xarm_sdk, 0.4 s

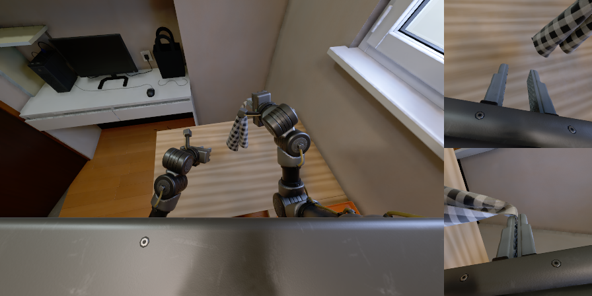R 587 -112 440, 87 24 -43, 40 17 90, 2. L 464 74 279, 64 -30 -71, -29 -95 14, 28. Base. Head 0 58. Camera 119 0 844, 53 0 -85, 0 -100 0
right.set_servo_cartesian([587.3, -111.9, 440.4, 115.3, 2.8, 106.9])
right.set_gripper_position(15)
left.set_servo_cartesian([463.6, 74.3, 278.9, 168.7, -44.0, -9.2])
left.set_gripper_position(217)
base.move(0.0, 0.0, 0.0)
head.move(0.0, 58.1)

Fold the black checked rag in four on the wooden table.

right.set_servo_cartesian([587.2, -111.8, 440.5, 115.2, 2.8, 106.8])
right.set_gripper_position(30)
